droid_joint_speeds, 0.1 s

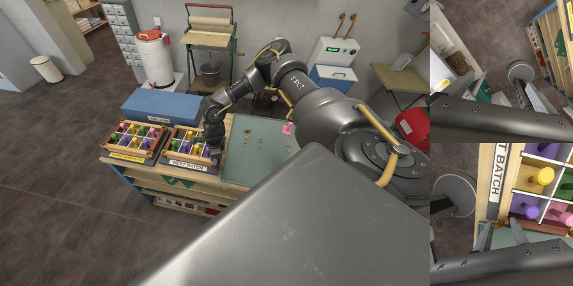R joints 87 37 -123 109 -57 -14 -86, 440 -278 954, 0 0 -100, 91 -42 0, 37. L joints -15 134 20 108 -74 39 127, 414 481 1359, 0 0 -100, 0 -100 0, 110. Torso joints 918. Base. Head -36 53. Camera 110 -44 1606, 49 -36 -80, -59 -81 0

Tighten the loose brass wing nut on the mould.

[0.00, -0.01, -0.03, -0.01, 0.04, 0.00, -2.11, 0.66, 0.00, -0.01, 0.00, 0.01, 0.01, -0.01, 0.01, 0.00, 0.005, 0.000, 0.000, 0.00, 0.00, 0.00]
